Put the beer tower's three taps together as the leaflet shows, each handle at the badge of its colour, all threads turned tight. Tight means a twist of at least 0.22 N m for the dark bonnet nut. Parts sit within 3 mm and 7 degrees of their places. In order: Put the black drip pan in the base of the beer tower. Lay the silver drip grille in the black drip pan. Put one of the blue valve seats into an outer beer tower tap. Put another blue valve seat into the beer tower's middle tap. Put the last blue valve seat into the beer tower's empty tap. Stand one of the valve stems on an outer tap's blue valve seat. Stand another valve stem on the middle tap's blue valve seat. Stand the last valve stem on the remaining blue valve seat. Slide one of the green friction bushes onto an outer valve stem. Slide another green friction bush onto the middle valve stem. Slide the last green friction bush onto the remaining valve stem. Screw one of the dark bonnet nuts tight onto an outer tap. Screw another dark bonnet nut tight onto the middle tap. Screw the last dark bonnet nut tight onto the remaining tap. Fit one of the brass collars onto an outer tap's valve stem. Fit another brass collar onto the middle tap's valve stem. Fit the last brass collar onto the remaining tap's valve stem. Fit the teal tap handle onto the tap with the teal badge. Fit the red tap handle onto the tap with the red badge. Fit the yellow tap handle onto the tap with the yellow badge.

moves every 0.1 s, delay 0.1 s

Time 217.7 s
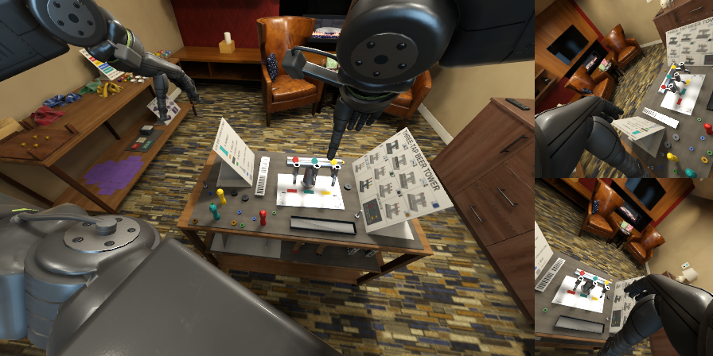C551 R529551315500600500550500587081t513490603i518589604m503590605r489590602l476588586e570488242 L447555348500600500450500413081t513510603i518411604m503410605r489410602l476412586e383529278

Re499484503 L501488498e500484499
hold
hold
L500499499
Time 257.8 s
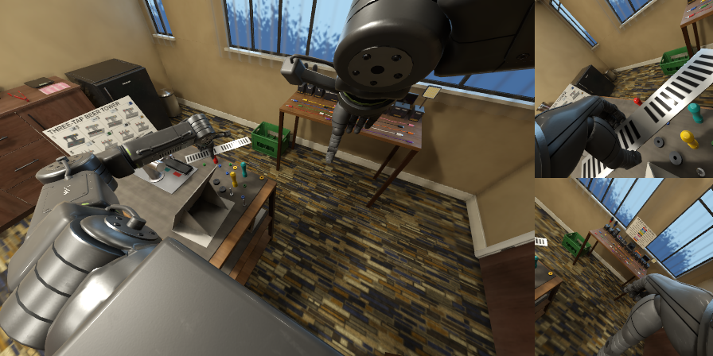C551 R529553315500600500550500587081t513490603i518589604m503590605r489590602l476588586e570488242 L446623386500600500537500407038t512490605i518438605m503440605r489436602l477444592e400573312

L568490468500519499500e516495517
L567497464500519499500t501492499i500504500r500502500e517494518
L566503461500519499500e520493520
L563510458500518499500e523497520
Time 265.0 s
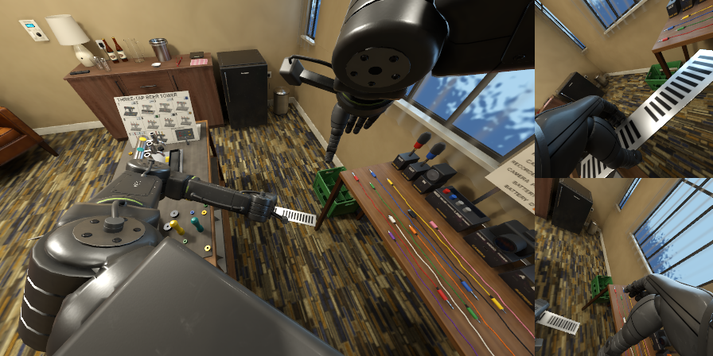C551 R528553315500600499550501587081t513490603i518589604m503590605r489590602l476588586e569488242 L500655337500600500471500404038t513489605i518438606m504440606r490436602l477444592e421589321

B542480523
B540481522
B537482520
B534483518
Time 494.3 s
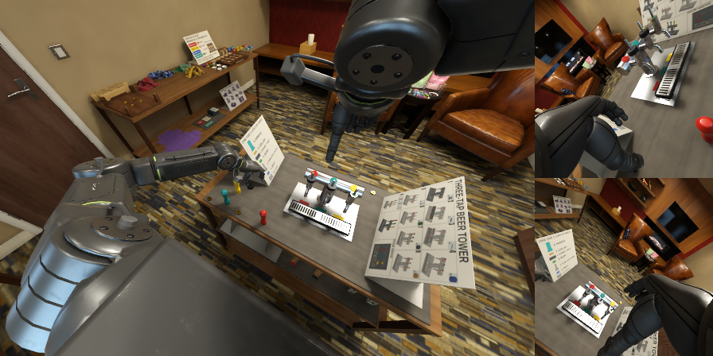C551 R529553315500600500550500587081t513490603i518589604m503590605r489590602l476588586e570488242 L482648370499600499423499436053t513494604i520428605m505428605r492466555l482467549e406583314

L480518532502461500500
L481519531501461500500
L481520531501461500500
L482522532501461500500
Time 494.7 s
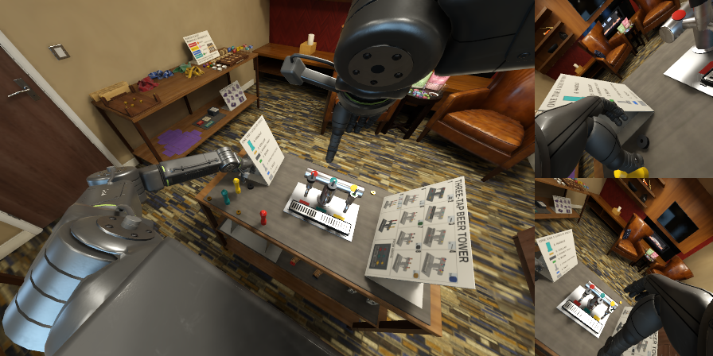C551 R529553315500600500550500587081t513490603i518589604m503590605r489590602l476588586e570488242 L474655382500600499461499408053t513494604i520428605m505428605r492466555l482467549e411591313

L484524532502461501500
L489528530502463501500
L496532524501465501500
L509532510501469501500
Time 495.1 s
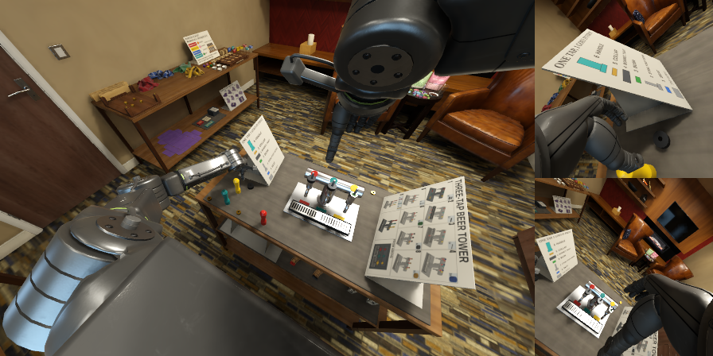C551 R529553315500600500550500587081t513490603i518589604m503590605r489590602l476588586e570488242 L469664394501600499507499400053t513494604i520428605m505428605r492466555l482467549e426600315

L519530497501474501500
L519527492501483501500
L512525493501491501500
L506516495
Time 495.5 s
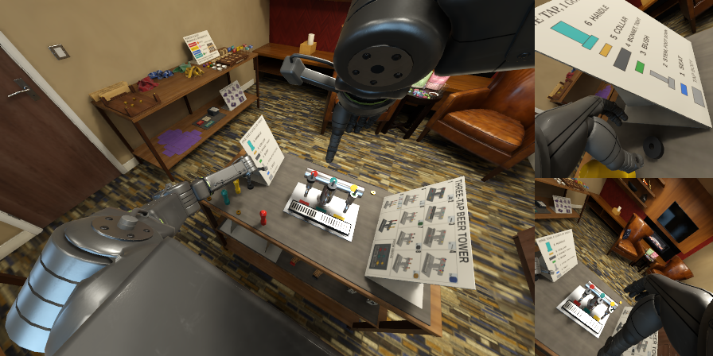C551 R529553315500600500550500587081t513490603i518589604m503590605r489590602l476588586e569488242 L473676394500600499535499406053t513494604i520428605m505428605r492466555l482467549e439606315

L502507497501499500500
hold
hold
hold
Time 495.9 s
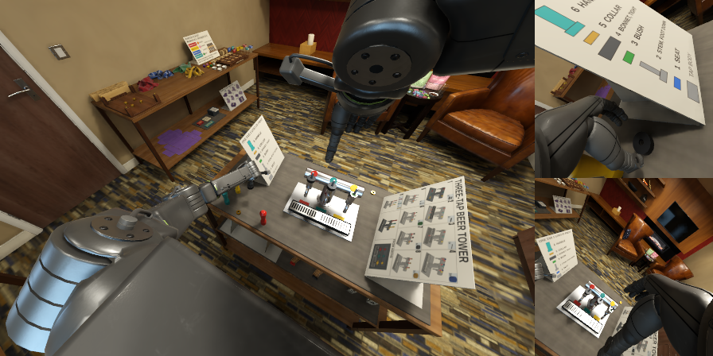C551 R529553315500600500550500587081t513490603i518589604m503590605r489590602l476588586e569488242 L474679394500600500537500407053t513494604i520428605m505428605r492466555l482467549e441607314

hold
hold
hold
L501498499
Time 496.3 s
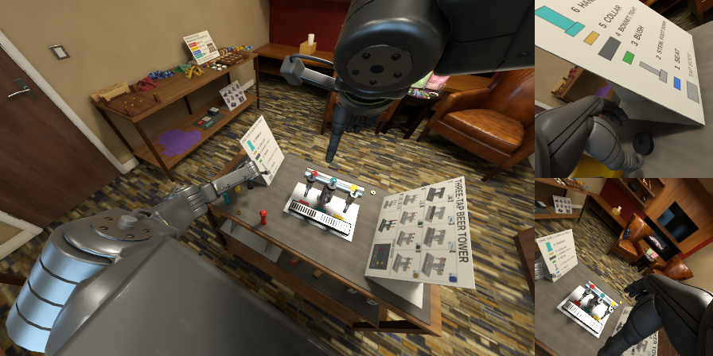C551 R529553315500600500550500587081t513490603i518589604m503590605r489590602l476588586e569488242 L475679394500600500537500407053t513494604i520428605m505428605r492466555l482467549e441607314

hold
hold
L500499499
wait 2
L501507498
L501515497
L501520497
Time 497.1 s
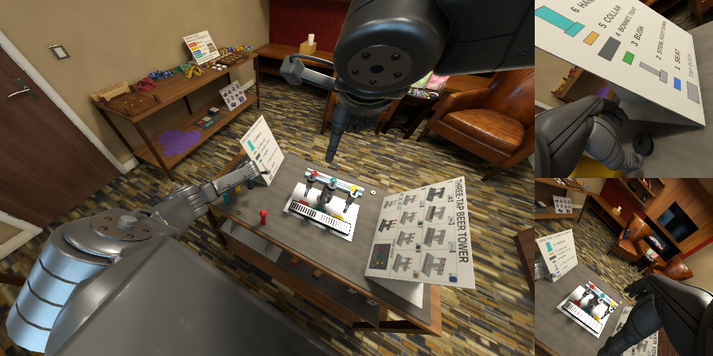C551 R529553315500600500550500587081t513490603i518589604m503590605r489590602l476588586e570488242 L475680394500600500537500407053t513494604i520428605m505428605r492466555l482467549e443608314

L500519497
L500516498
L500512498
L500507498
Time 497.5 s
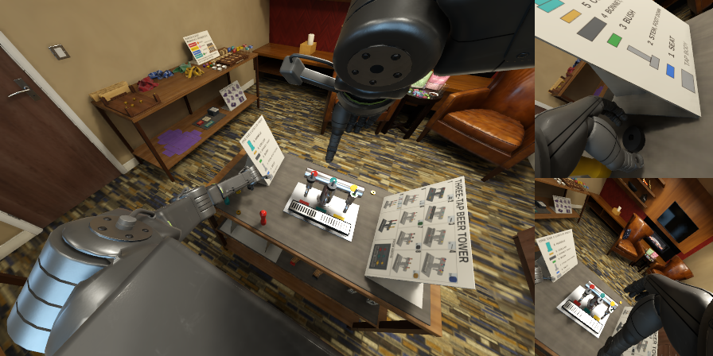C551 R529553315500600500550500587081t513490603i518589604m503590605r489590602l476588586e569488242 L475687394500600500537500407053t513494604i520428605m505428605r492466555l482467549e448609314

hold
hold
hold
Lt500497500i500503500m500503500l501501501
Lt500495500i500505500m500505500
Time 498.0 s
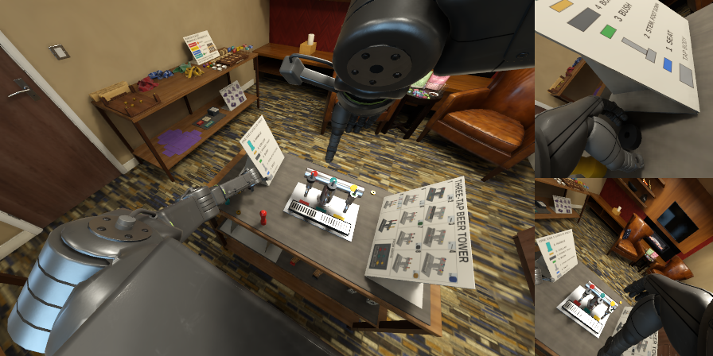C551 R529553315500600500550500587081t513490603i518589604m503590605r489590602l476588586e569488242 L475689394500600500537500407052t513493604i520428605m505428605r492466556l482467550e449609314

Lt500495500i500505500m500505500
Lt500495500i500505500m500505500
Lt500496500i500505500m500505500
Lt500496500i500505500m500505500
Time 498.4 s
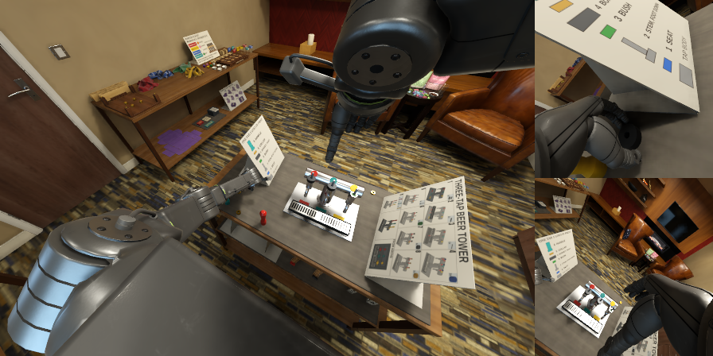C551 R529553315500600500550500587081t513490603i518589604m503590605r489590602l476588586e569488242 L475689394500600500537500407040t513487605i520435605m505435605r492466556l483468550e449609314

Lt500496500i500505500m500505500
Lt500496500i500505500m500505500
Lt500496500i500505500m500505500
Lt500499500i500505500m500505500
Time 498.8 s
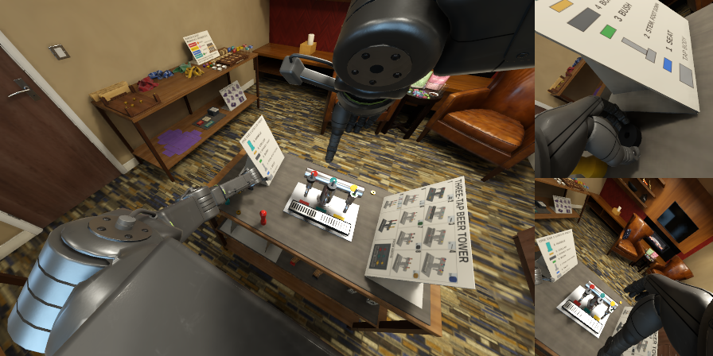C551 R529553315500600500550500587081t513490603i518589604m503590605r489590602l476588586e569488242 L475689394500600500537500407031t513484605i520440606m505441606r492466556l483468550e449609314

Lt500496499i500502499m500502499
Lt500490498i499503499m500503498r500500498l500500498
Lt501484497i499505499m500504498
Lt501486497i499506499m500505498r500500497
L501497499t501486497i499508498m500507498l501500498
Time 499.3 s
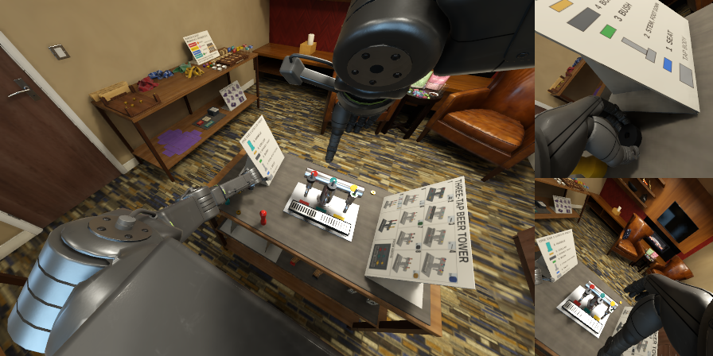C551 R529553315500600500550500587081t513490603i518589604m503590605r489590602l476588586e569488242 L475689394500600500537500407029t513482604i520440605m505441605r492466554l482467548e449609314

L502491498r500500498
L506483495500502500500r500500498l501500498e486497501
L519481484500510500500e479499498
L533482473500518501500r500500498l500500498e478501494
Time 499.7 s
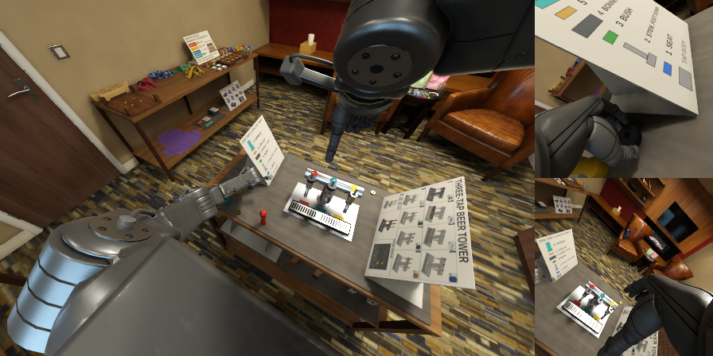C551 R529553315500600500550500587081t513490603i518589604m503590605r489590602l476588586e569488242 L476685393500600500536500407028t513482604i520441605m505442605r492466551l483467546e444608314

L543482464500526500500e477502493
L546478460500532500500r500500498l500500498
L543474459499535500500
L538471460499536500500
